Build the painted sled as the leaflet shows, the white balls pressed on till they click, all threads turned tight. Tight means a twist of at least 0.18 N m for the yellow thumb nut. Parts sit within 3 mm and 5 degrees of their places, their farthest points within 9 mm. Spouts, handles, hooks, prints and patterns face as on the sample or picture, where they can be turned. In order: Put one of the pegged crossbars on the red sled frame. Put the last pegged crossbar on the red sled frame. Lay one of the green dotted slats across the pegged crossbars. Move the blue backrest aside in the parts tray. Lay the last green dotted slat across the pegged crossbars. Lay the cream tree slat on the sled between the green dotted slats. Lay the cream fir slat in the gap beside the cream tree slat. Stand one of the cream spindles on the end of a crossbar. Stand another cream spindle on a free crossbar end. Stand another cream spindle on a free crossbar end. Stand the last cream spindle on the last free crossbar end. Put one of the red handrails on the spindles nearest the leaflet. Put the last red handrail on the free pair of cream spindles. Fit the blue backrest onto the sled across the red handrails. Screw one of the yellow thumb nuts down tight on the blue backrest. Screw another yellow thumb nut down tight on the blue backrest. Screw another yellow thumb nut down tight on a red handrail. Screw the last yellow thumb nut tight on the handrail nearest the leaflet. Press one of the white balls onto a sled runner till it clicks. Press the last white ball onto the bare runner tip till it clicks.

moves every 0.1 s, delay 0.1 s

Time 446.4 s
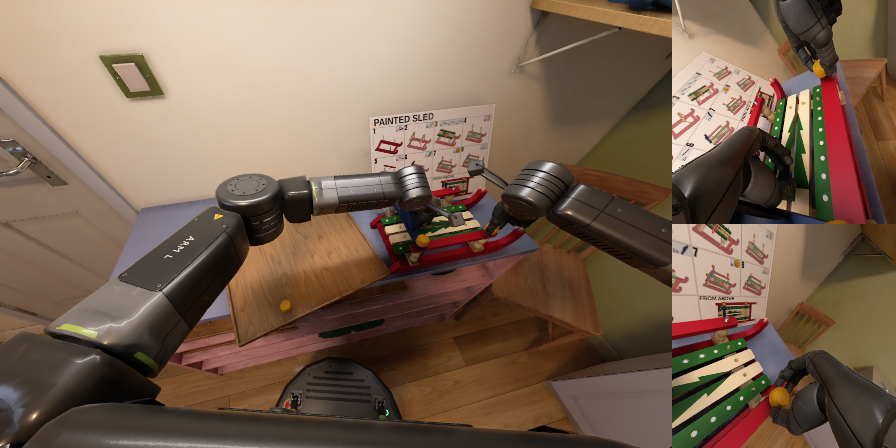C551 R596610338500600500576500565024t515525625i525564625m506564625r490543556l478541551e628565262 L557625350500600500427500432016t515469624i523438625m506438625r490460566l479461560e462569313 E503549

R500499500500460500500t499499499i500503500m500503500
R499499500500447500500t499498499i500504500m500504500 Lt505514502i501500500
R499499499500447500500
R499498500501451501500r500499501l500499501
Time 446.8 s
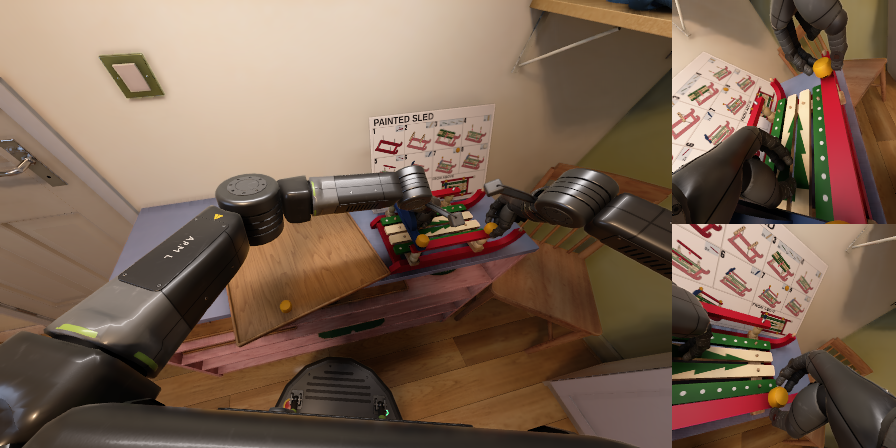C551 R596611338500600499529501596031t514523624i524569625m506568625r490543556l478541551e632561251 L556625350500600500427500432016t515469624i524438625m506437625r490460566l479461560e462569313 E503549

R499498501501454501500t500501500r500499502l501498503
R499498501501457501500m501501500r500498506l500498505
R499498501501459501500i499501500r500499504l500499503 Li500499501m500500501
R499498501501458501500r500497504l500500502
